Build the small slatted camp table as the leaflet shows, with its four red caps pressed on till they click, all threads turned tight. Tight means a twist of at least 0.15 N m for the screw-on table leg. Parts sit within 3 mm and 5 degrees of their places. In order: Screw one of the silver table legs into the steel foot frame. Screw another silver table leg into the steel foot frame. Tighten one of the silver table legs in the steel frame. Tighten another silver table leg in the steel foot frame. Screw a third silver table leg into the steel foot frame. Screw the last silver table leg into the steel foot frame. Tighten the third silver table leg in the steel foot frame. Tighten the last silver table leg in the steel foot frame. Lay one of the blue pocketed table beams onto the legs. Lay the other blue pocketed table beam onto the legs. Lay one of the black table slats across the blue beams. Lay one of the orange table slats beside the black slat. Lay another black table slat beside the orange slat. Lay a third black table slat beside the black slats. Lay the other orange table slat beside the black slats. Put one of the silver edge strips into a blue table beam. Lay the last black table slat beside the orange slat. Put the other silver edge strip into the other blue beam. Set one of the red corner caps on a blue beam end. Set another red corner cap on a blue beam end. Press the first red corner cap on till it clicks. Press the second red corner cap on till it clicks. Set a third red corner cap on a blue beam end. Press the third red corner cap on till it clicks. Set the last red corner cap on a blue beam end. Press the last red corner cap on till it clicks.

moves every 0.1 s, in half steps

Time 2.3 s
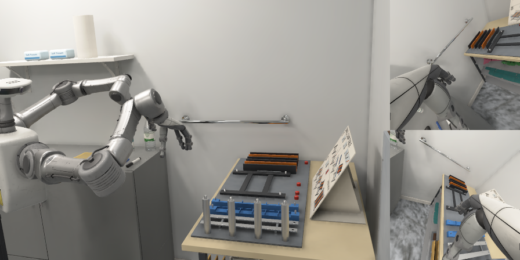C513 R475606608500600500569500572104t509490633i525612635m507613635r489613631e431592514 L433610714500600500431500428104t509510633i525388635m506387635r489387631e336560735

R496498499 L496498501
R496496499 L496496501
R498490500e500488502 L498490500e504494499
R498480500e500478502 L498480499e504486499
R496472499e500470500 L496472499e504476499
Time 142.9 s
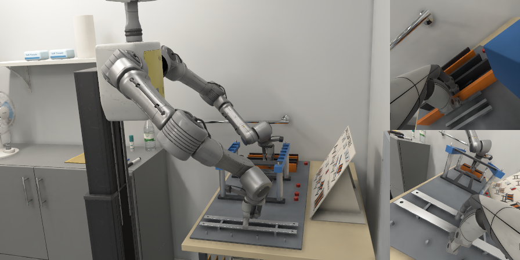C513 R537666569480598506529500596018t516526622i517575624m507547581r489544571e490563496 L585663721500600502470502405004t517461634i525441635m506441635r488441632e517574748

L498494499t502480493r500504498
L498472499t502481493
L500444500498500499500t502481493
L499412504486500503500t502481493e497444540
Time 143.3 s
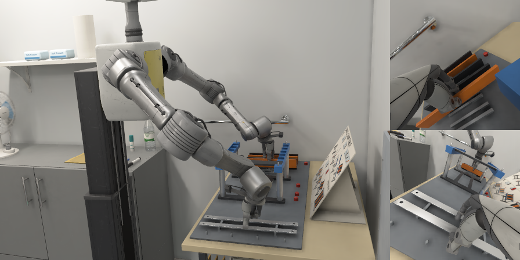C513 R537666569480598506529500596018t516526622i517575624m507547581r489544571e490563496 L585656721501600501470501405003t517460634i525441636m507441635r488442632e517571751

L499390506471500509500t502481493e492420553
L499376506462502511500t502481493e486404559
L499372506458502512500t502481493e481400556
L498370499454502513500t501481493e479400548
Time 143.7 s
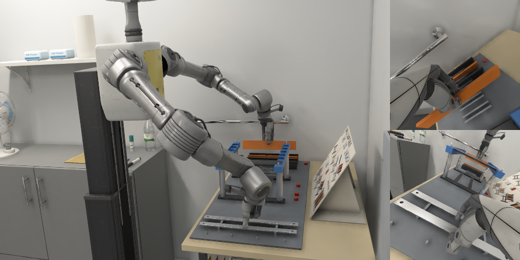C513 R537666569480598506529500596018t516526622i517575624m507547581r489544571e490563496 L585631722493596474470474408003t517460634i525441636m507441635r488442632e513553763

L492374485452502514500t501481493e478408538
L479398456446504515500t501481493
L466430426443504518500t501481493
L455470402445504518500t501481493
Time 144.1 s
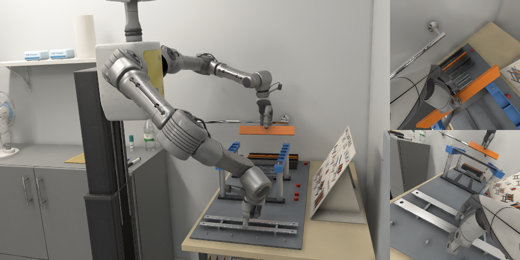C513 R537665569480598506529500596018t516526622i517575624m507547581r489544571e490563496 L581614712484582445473443423003t517460634i525441636m507441635r488442632e508538769

L453500390450502514500t501481493
L450518387454502513500t501481493
L447524385456502513500t501481493
L449526385458502512500t501481493
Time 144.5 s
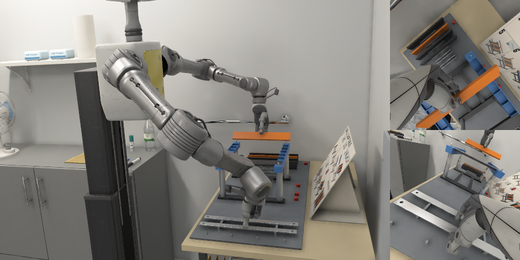C513 R537665569480598506529500596018t516526622i517575624m507547581r489544571e490563496 L570616685476555420479417449003t517460634i525441636m507441635r488442631e507545768

L449526383458502512500t501481493
L446528381456502513500t501481493
L450528387458502512500t501481493
L455524400464500511500t501481493
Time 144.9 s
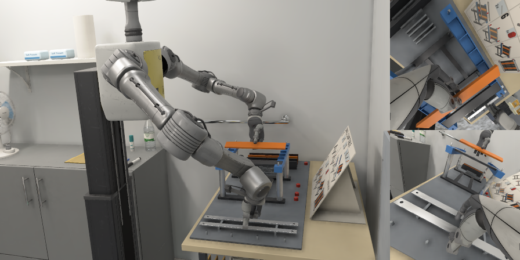C513 R537665569480598506529500596018t516526622i517575624m507547581r489544571e490563496 L561620664471530409485405473003t517460634i525441636m507441635r488442631e507560764

L464522418469500508500t501481493m499505497
L477528450481500505500t501481493
L489532482t501481493
L495522497t501481493
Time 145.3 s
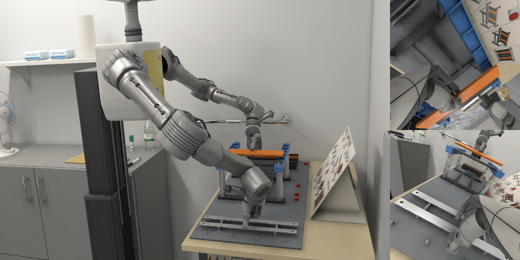C513 R537665569480598506529500596018t516526622i517575624m507547581r489544571e490563496 L556625652470516406489401487003t517460634i525441636m506441634r488442631e506570759

Lt501481493
Lt501481493
Lt501481493
Lt501481493
Lt501481493
Lt500481493
Lt500481493
Lt500481493
Lt500481493
Lt500481493
L498502500t500481493
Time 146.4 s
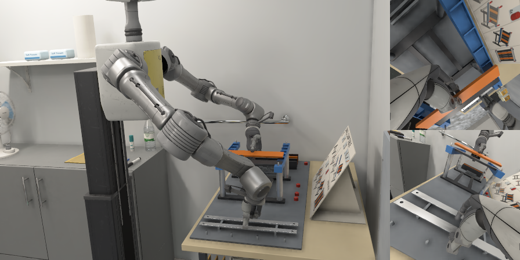C513 R537665569480598506529500596018t516526622i517575624m507547581r489544571e490563496 L556626652470516406489401487003t517460634i525441636m506441634r488442631e506571759

L500508498500498500500t500481493
L498510499t500481493
L498510499500498500500t500481493
L498510500t500481493
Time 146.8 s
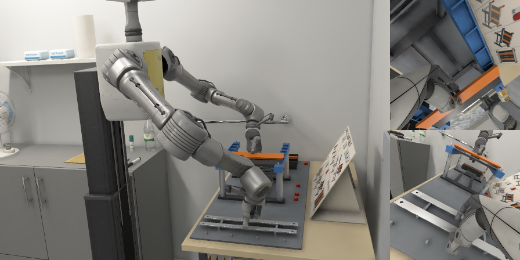C513 R537666569480598506529500596018t516526622i517575624m507547581r489544571e490563496 L556628652471516406489401487003t517460634i525441636m506441634r488442631e505572758

L498508499t500481493
L497506495498500500500t500481493
L497506495492500502500t500481493
L497510497484500504500t500481493
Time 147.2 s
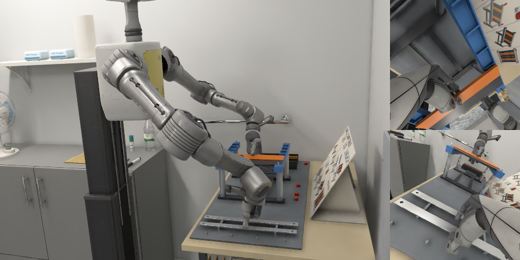C513 R537665569480598506529500596018t516526622i517575624m507547581r489544571e490563496 L556630652471513405490401489003t517460634i525441636m506441634r488442631e505574757

L498512499481500507500t499481493
L498512500481500507500t499481493m500505498
L498506499486500503500t499481493e498512492
L496502499t499481493
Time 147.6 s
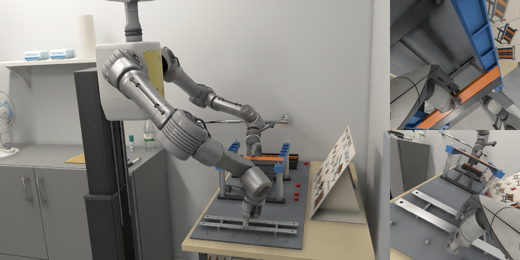C513 R537666569480598506529500596018t516526622i517575624m507547581r489544571e490563496 L556632652471500404494400502003t517460634i525441636m506441635r488442631e503578756

Lt499481493
Lt499481493
Lt499482493
Lt499491497i499505498m500502499r500501500
L498500499t500501500i500499500m500499500r500499500
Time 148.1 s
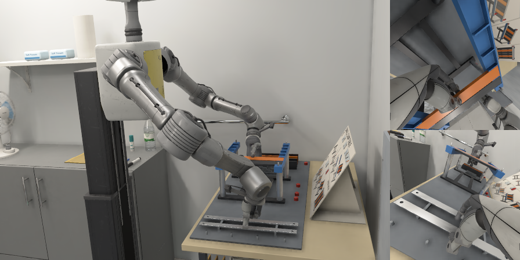C513 R537665569480598506529500596018t516526622i517575624m507547581r489544571e490563496 L556632652471500404494400502003t517460634i525441636m506441635r488442631e503577756

hold
Li500499500m500499500r500499500
Lt500500499i500499500m500499500r500499500
Lt500501500i500498500m500498500r500498500
L504498516t499505500i500495500m500495500r500494500
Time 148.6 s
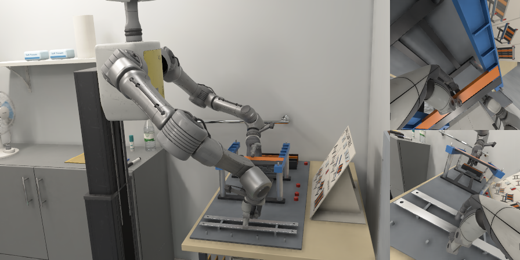C513 R537665569480598506529500596018t516526622i517575624m507547581r489544571e490563496 L556632652471500404494400502009t516463634i525438636m506439635r488440631e503577756

L510498541t499505500i500494500m500495500r500492500
L520500567514500497500t500503500m500496500
L531506585533498490500t500499500
L538512596550498486500i500500499
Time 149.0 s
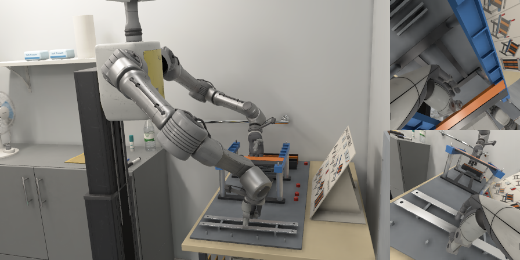C513 R537665569480598506529500596018t516526622i517575624m507547581r489544571e490563496 L561634667472515405490401487017t516466634i525433636m506434635r488433631e503571760

L538516598560498483500
L540518597564498482500
L540520597566498482500
L540520597566498482500
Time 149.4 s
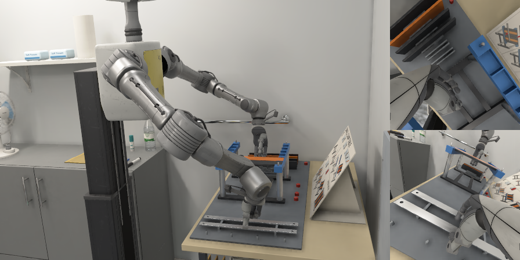C513 R537666569480598506529500596018t516526622i517575624m507547581r489544571e490563496 L570640688477558422479419445016t516465634i525433635m506434635r488433631e507560764

L540518595565498480500
L539520593567498480500
L539522591568498481500
L539524591566498482500
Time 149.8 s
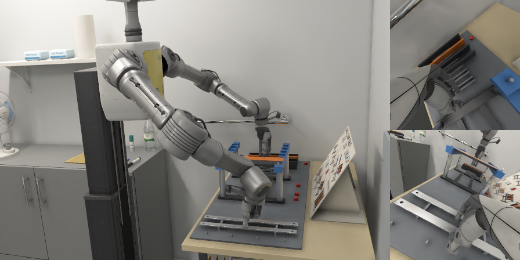C513 R537665569480598506529500596018t516526622i517575624m507547581r489544571e490563496 L579646710487589457472455415016t516465634i525433635m506434635r488433631e511558762

L539528591566498482500
L534528582561498481500
L529526569552498483500e525530467
L520526549538498489500
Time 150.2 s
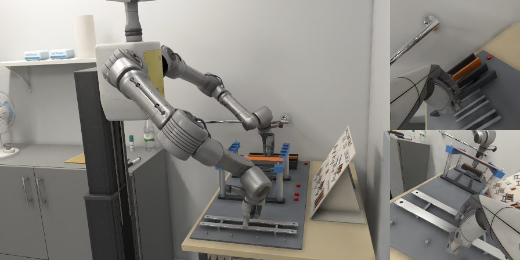C513 R537665569480598506529500596018t516526622i517575624m507547581r489544571e490563496 L587652728498600495470494405016t516465634i525433635m506434635r488433631e515563757

L511530528523500492500
L502524510511500495500
L499512502
hold
